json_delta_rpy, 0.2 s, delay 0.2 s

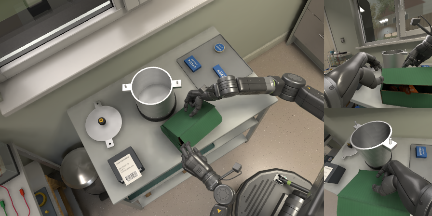R 634 -22 146, 2 70 -71, 89 -34 -31, 12, tips 15 27 124, 15 66 126, 7 43 74, -10 40 66, -22 39 60. L 532 113 188, 60 -48 -64, -78 -19 -59, 24, tips 15 -27 124, 24 -66 125, 7 -66 125, -10 -40 66, -22 -39 60. Base. Camera 366 349 1294, 30 -26 -92, -81 -58 -10

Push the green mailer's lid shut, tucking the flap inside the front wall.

{"right": {"grip": 0.15}, "left": {"position": {"x": -7.7, "y": -24.3, "z": -6.6}, "rotation": {"roll": 7.1, "pitch": -0.6, "yaw": -2.5}}}
